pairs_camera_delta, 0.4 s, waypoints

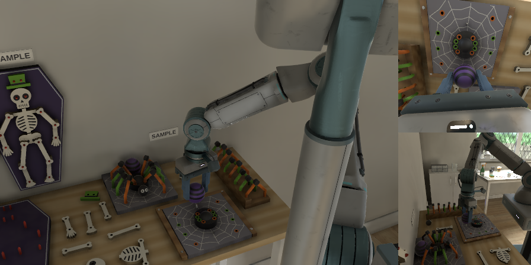R -10 168 1199, -3 85 52, -82 27 -50, 53. Base. Camera 846, 2 -85 -52

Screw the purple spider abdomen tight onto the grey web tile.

position x=+4 y=+3 z=-1 rotation rx=+0.0 ry=+0.0 rz=+0.1 grip=-4 | base forward=+0 left=+0 turn_left=+0.0
